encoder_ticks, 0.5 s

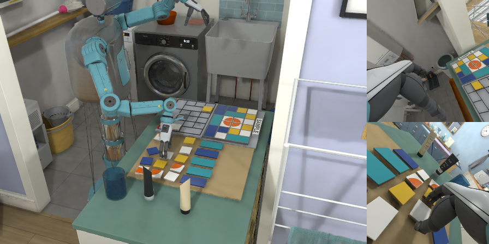R joints 26 48 -28 84 19 -105 113, 404 -518 43, 0 0 -100, -24 -97 -1, 63, tips 15 8 124, 21 86 126, 4 86 125. L joints 103 9 -54 72 55 -108 49, 538 63 497, 0 0 -100, -100 0 0, 96, tips 15 12 123, 21 -106 124, 4 -106 125. Torso joints 496. Base. Camera 550 -1942 1084, -4 85 -52, 100 4 -1
2339,2597,1733,3006,2265,851,3335,63,15,8,124,21,86,126,4,86,125,3217,2153,1429,2871,2669,814,2606,96,15,12,123,21,-106,124,4,-106,125,496,0,0,2048

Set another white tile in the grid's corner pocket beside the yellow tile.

2335,2585,1727,2982,2254,875,3338,64,15,7,124,21,86,126,4,86,125,3217,2153,1429,2871,2669,814,2606,96,15,12,123,21,-106,124,4,-106,125,496,0,0,2048
